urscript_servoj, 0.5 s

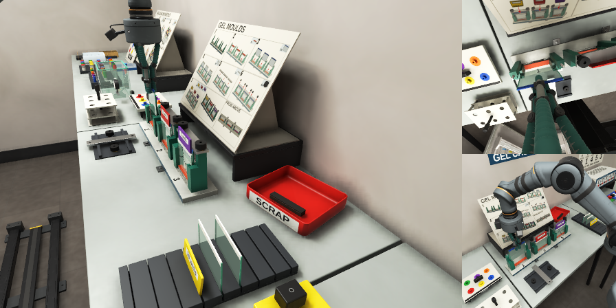R joints -6 -27 41 76 -21 73 -17, 587 256 148, 1 0 -100, 50 -87 1, 6. Torso joints 751. Base. Camera 410 -656 399, 40 79 -47, 90 -44 2
servoj([-0.1016, -0.4769, 0.7219, 1.3308, -0.3615, 1.2726, -0.2924])
rq_move(244)
set_torso([0.751])
set_base([0.000, 0.000, 0.0000])

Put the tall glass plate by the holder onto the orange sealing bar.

servoj([-0.0848, -0.4989, 0.7736, 1.3820, -0.3218, 1.1462, -0.2427])
rq_move(255)
